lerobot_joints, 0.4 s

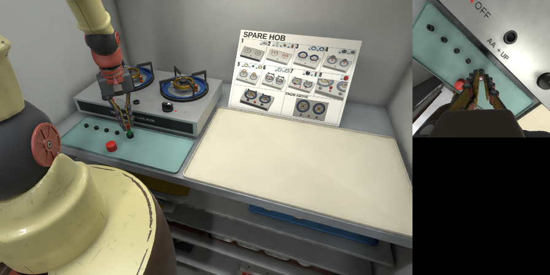R joints -15 8 43 104 0 25 -24, 464 120 878, 0 0 -100, 63 -78 0, 12. Torso joints 250. Base. Camera -120 -295 1381, 73 17 -66, 22 -98 -1
{"j1.pos": -15.4, "j2.pos": 7.5, "j3.pos": 43.2, "j4.pos": 103.6, "j5.pos": 0.0, "j6.pos": 25.5, "j7.pos": -23.8, "grip.pos": 9, "t1.pos": 250.4, "forward.pos": 0.0, "left.pos": 0.0, "turn_left.pos": 0.0}

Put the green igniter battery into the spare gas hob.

{"j1.pos": -15.4, "j2.pos": 6.1, "j3.pos": 42.3, "j4.pos": 104.2, "j5.pos": 0.0, "j6.pos": 27.3, "j7.pos": -23.8, "grip.pos": 1, "t1.pos": 250.5, "forward.pos": 0.1, "left.pos": 0.0, "turn_left.pos": 0.0}
